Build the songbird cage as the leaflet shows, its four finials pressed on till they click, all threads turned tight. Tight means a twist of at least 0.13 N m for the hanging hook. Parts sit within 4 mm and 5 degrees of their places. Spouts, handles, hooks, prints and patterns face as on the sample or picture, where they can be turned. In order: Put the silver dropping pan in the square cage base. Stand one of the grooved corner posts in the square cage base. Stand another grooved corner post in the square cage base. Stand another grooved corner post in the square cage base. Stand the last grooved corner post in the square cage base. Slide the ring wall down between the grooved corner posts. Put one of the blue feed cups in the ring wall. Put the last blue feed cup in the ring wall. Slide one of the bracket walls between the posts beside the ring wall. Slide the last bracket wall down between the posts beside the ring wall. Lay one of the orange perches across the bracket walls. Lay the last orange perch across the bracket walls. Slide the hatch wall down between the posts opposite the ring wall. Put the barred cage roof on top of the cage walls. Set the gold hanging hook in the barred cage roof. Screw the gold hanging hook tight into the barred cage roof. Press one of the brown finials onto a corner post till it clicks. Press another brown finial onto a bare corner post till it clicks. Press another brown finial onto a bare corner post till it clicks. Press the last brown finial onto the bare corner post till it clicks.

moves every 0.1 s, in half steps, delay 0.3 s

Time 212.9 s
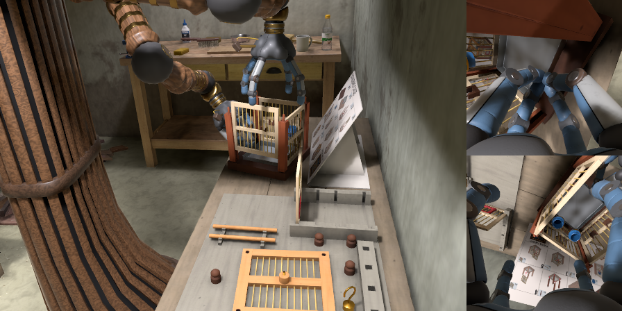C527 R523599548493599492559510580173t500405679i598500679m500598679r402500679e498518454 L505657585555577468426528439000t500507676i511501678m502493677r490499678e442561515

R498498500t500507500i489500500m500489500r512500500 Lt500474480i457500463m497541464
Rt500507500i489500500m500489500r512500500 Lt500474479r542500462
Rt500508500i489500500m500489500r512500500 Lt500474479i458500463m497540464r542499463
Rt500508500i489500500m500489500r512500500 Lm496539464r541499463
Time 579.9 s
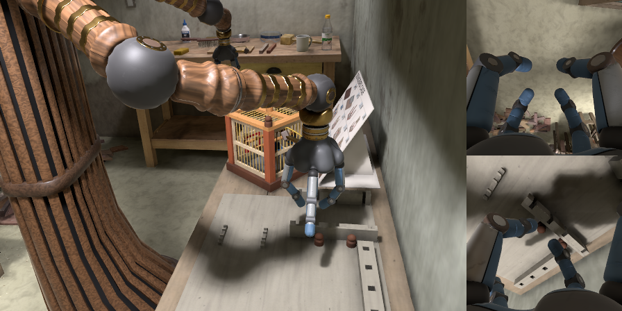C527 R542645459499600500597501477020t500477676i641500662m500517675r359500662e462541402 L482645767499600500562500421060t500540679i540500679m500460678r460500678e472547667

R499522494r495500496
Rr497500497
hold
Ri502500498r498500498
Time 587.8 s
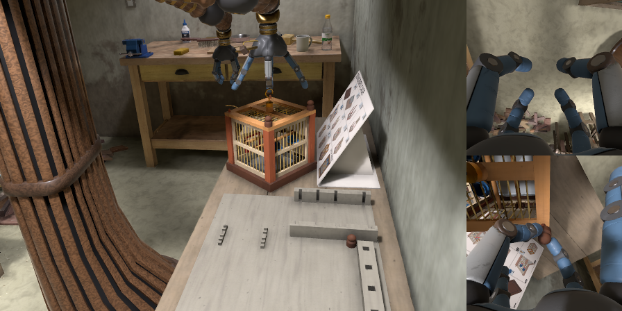C527 R525605592500600500512500599017t500482678i624500674m500519678r379500675e500518491 L482645767499600500562500421060t500540679i540500679m500460678r460500678e473548666

hold
R497498496
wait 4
R497504496
R497508496
R497508496
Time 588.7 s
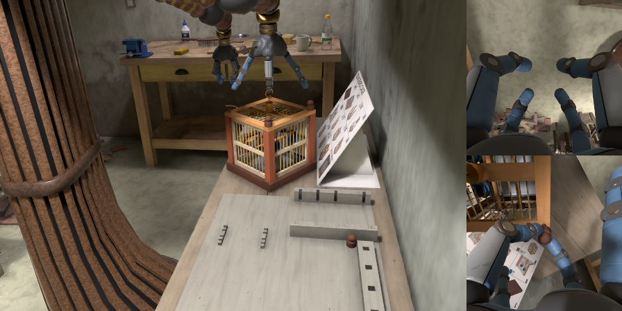C527 R525605592500600500512500599017t500482678i624500674m500519678r379500675e500518491 L482645767499600500562500421060t500540679i540500679m500460678r460500678e473548666

R497506496
R497506496
R498506498
R498506498
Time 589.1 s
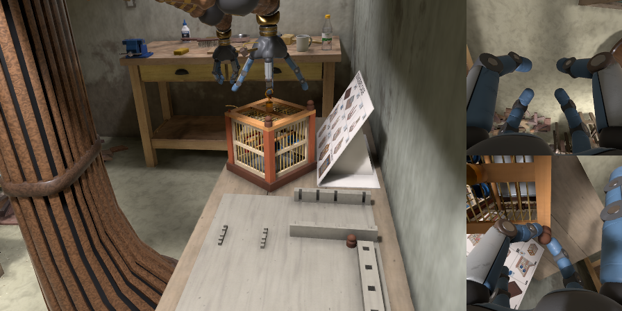C527 R525607591500600500512500599017t500482678i624500674m500519678r379500675e500520491 L482645767499600500562500421060t500540679i540500679m500460678r460500678e473548666

R498506498
R498504498
hold
hold
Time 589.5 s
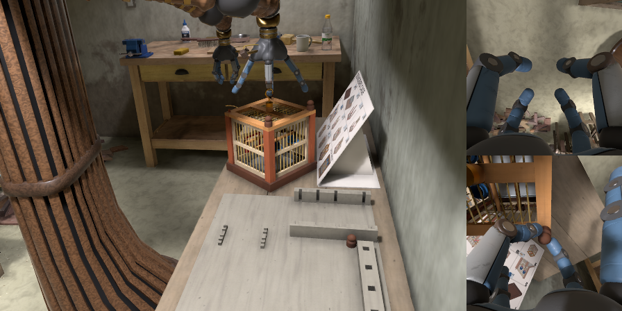C527 R525609591500600500512500599017t500482678i624500674m500519678r379500675e500521491 L482645767499600500562500421060t500540679i540500679m500460678r460500678e473548666

hold
R497500496t500515491i506500496m501480489
R498504498t500519488m501475484
R498508498m501474484r501500500
R498510498i505500497
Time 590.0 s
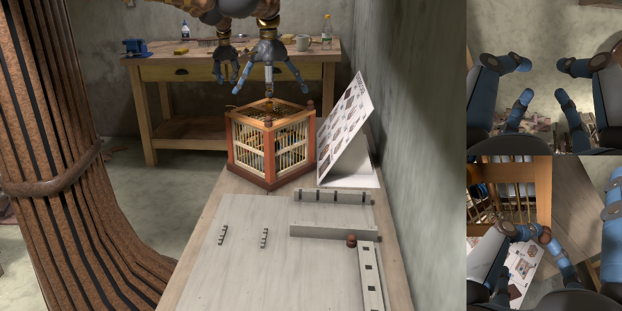C527 R525609591500600500512500599017t500482678i624500674m500519678r379500675e500521491 L482645767499600500562500421060t500540679i540500679m500460678r460500678e473548666

R497510496r502500500
R497514496r503500501
R497516496r504500501
R498498498
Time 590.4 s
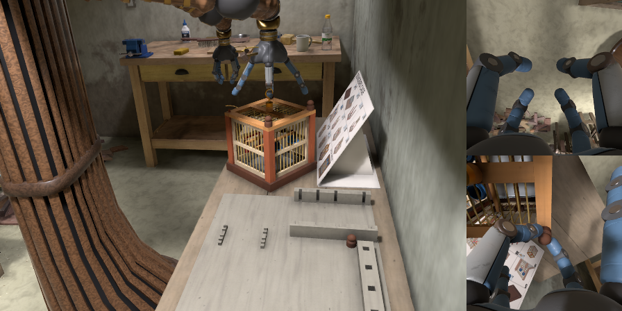C527 R525610591500600500512500599016t500483677i626500673m500519678r380500675e499522491 L482645767499600500562500421060t500540679i540500679m500460678r460500678e473547666

Rm500473483
hold
hold
hold
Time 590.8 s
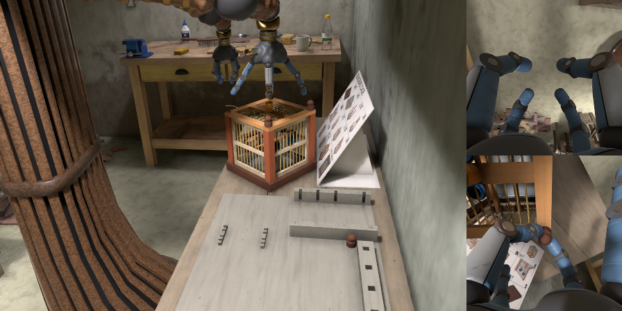C527 R525611591500600500512500599016t500483678i629500671m500519678r385500677e499522491 L482645767499600500562500421060t500540679i540500679m500460678r460500678e473548666

R497500496
R497500496t500515492m501478487
Rt500506497m500491496
Rt500499500m500501500
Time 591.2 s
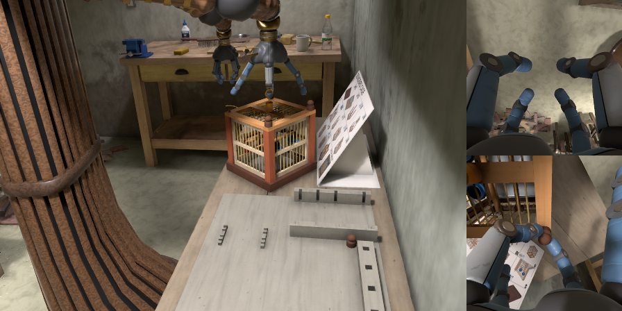C527 R525611591500600500512500599016t500483678i629500671m499519678r385500677e499522491 L482645767499600500562500421060t500540679i540500679m500460678r460500678e473548666

hold
Rt500499500m500502500
Rt500498500m500502500
Rt500494500i504500497m500504500r493500497
Rt500493500i508500494m501505500r485500492
Ri510500492m501503500r478500488
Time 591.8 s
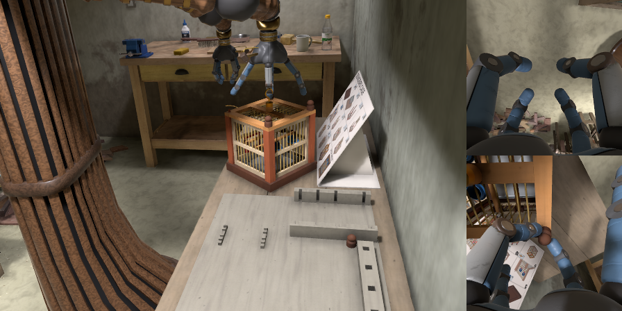C527 R525611591500600500512500599022t500481678i629500671m499522678r385500677e499522491 L482645767499600500562500421060t500540679i540500679m500460678r460500678e473548666

Ri508500494r481500488
Ri507500495m500500501r486500489
Ri512500490r492500493
Ri509500492r494500495
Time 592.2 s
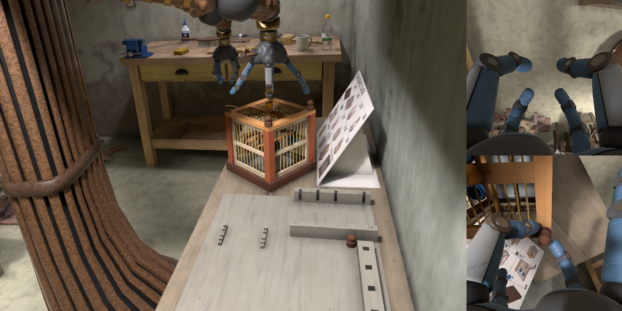C527 R525611591500600500512500599032t500474678i633500668m500526678r366500667e499522491 L482645767499600500562500421060t500540679i540500679m500460678r460500678e473548666

Rt500500501i506500494
hold
R498480498
R498458498i501500499
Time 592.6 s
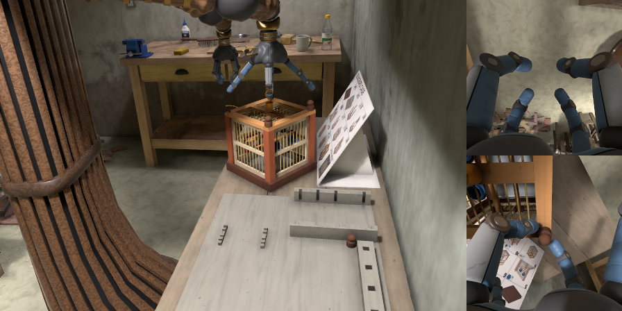C527 R525611591500600500512500599032t500474679i644500659m500526679r355500658e499522491 L482645767499600500562500421060t500540679i540500679m500460678r460500678e473548666

R507452497500508500500
R517460495500516500500
R530474488500526500500e501486508
R539488480500532500500e501492504
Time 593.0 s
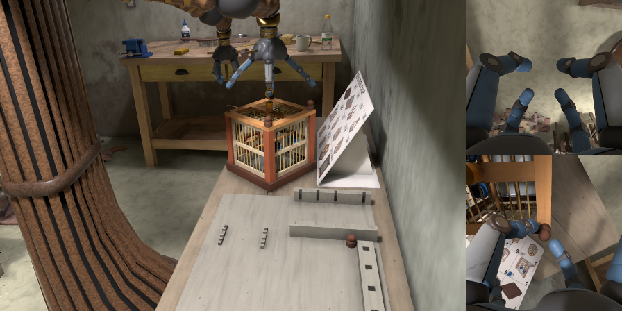C527 R526604591500600500515500599032t500474679i645500658m500526679r354500658e500519491 L482645767499600500562500421060t500540679i540500679m500460678r460500678e473547666

R541498470500534500500e501498496
R540500462500536500500
R538498452500536500500
R534498443500536500500
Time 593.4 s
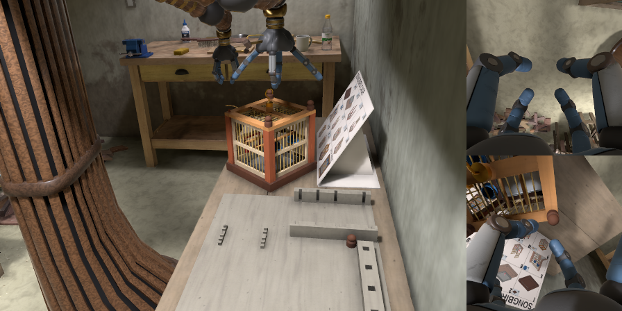C527 R533601589500600500533500594032t500474679i645500658m500526679r354500658e500517489 L482645767499600500562500421060t500540679i540500679m500460678r460500678e473548666

R532498433500536498500
R533498425500536498500e502500455
R533498416500534500500e498500443
R530498409500534500500e497502440
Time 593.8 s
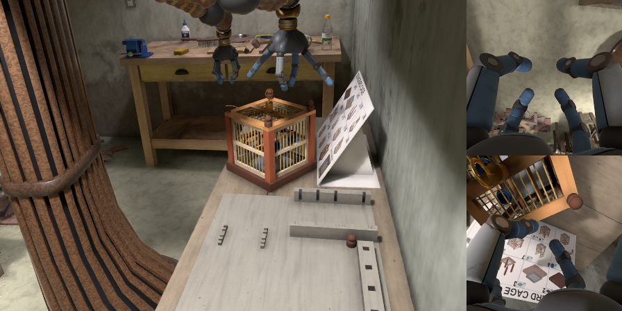C527 R542601578499600500558500582032t500474679i645500658m500526679r354500658e501518480 L482645767499600500562500421060t500540679i540500679m500460678r460500678e473548666

R526500401500534500500e493506432
R524498398500532500500e491504428
R521500396500530500500e489506433
R519506397500528500500e485508434
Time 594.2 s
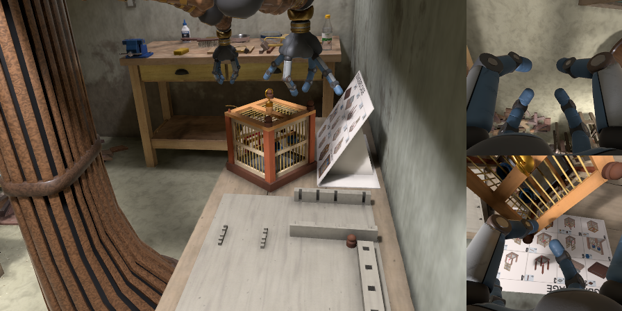C527 R549601560500600500577500563032t500474679i645500658m500526679r354500658e500518465 L482645767499600500562500421060t500540679i540500679m500460678r460500678e473547666

R517512397500526500500e482512434
R515514397500524500500e483510442
R513514398498524500500e479510443
R511516398498524500500e478510445
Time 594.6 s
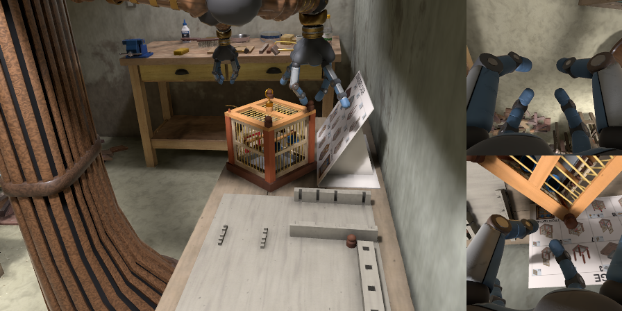C527 R555603534500600501591499542032t500474679i645500658m500526679r354500658e496520447 L482645767499600500562500421060t500540679i540500679m500460678r460500678e473547666

R510524400500524500500e476516448
R511534404500522500500e475520454
R509546409500518500500e477522462
R508556413500516500500
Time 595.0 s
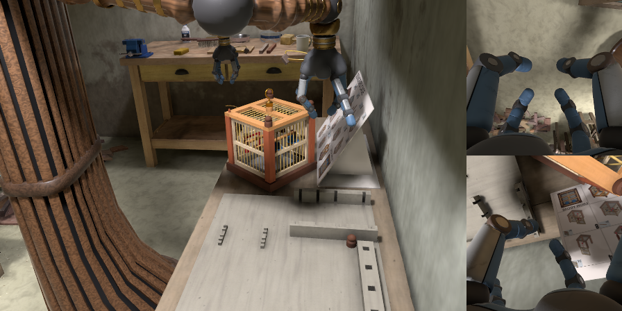C527 R558607513500600500597500525032t500474679i645500658m500526679r354500658e491522433 L482645767499600500562500421060t500540679i540500679m500460678r460500678e473547666

R505560416500516500500
R505560416500516500500
R504558414498516498500e478528478
R504558414498516498500e478524480
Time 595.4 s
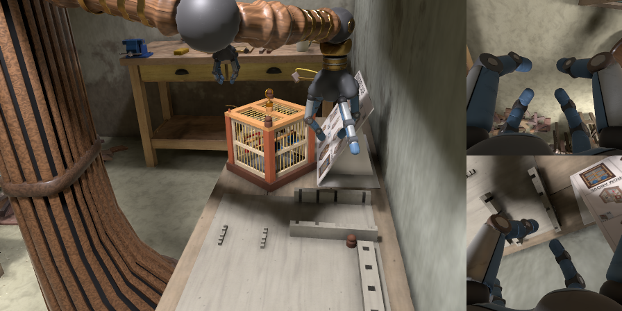C527 R560619494500600501599500512032t500474679i645500658m500526679r354500658e484528423 L482645767499600500562500421060t500540679i540500679m500460678r460500678e473547666

R505558416500516498500e479528484
R505560416500516500500e477528486
R502558414500514500500e480530490
R503558416500514498500e480530492
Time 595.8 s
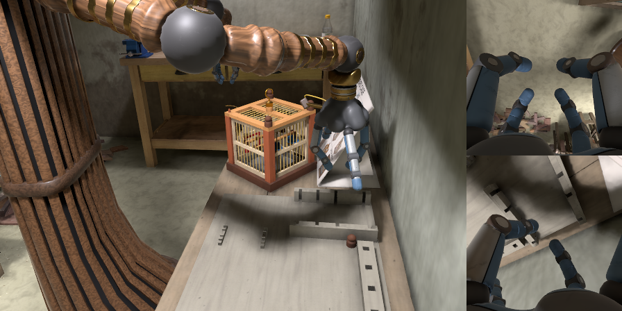C527 R562630477500600500600500501032t500474679i645500658m500526679r354500658e478534417 L482645767499600500562500421060t500540679i540500679m500460678r460500678e473547666

R501556420500514498500e485528497
R502554433500512498500
R502544455500508498500
R498536478
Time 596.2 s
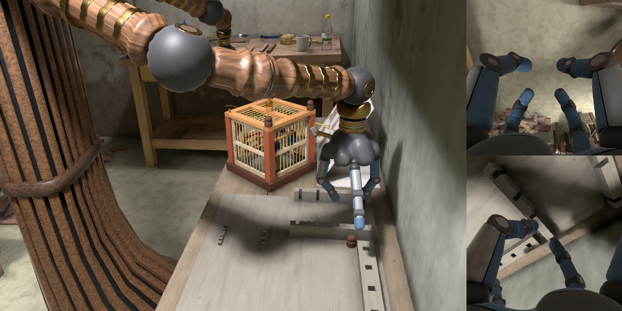C527 R563645457500600500599500489032t500474679i645500658m500526679r354500658e473540414 L482645767499600500562500421060t500540679i540500679m500460678r460500678e473547666

R497520493
hold
hold
R498520498500498500500
